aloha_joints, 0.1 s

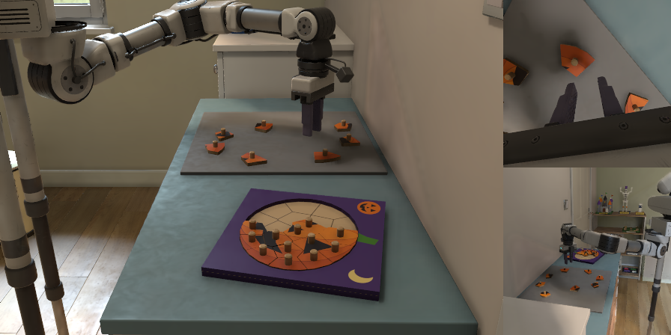R joints -33 104 89 94 76 90 -11, 759 -135 862, 0 0 -100, -76 -65 0, 32. Torso joints 507. Base. Camera 342 -1174 1229, 24 89 -38, 96 -26 -1
[-0.579, 1.811, 1.545, 1.633, 1.333, 1.579, -0.196, 0.29, 0.507, 0.000, 0.000, 0.000]

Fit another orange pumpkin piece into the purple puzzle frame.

[-0.656, 1.794, 1.538, 1.590, 1.350, 1.596, 0.062, 0.29, 0.507, 0.000, 0.000, 0.000]
